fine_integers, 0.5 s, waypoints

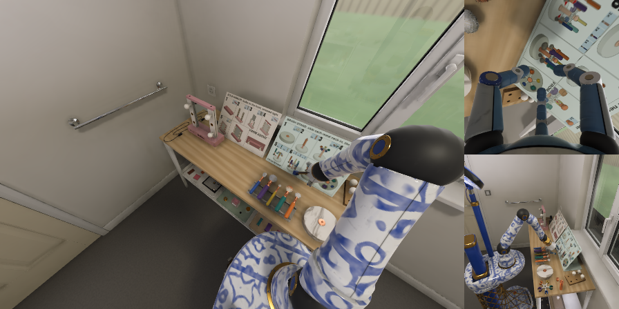R 564 -45 141, 57 -15 -81, 78 -21 59, 46, tips 0 -31 146, 27 15 146, -27 15 146. Base. Head 22 50. Camera 11 179 804, 60 24 -76, 38 -93 0
56408,-4528,14133,20604,15798,5148,4583,0,-3103,14622,2696,1496,14600,-2681,1531,14627,0,0,0,3847,8709

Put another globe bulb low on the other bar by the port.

55517,-14984,13843,15261,23276,1554,4589,0,-3106,14621,2699,1496,14594,-2731,1569,14632,-9,-20,-4,3851,8707
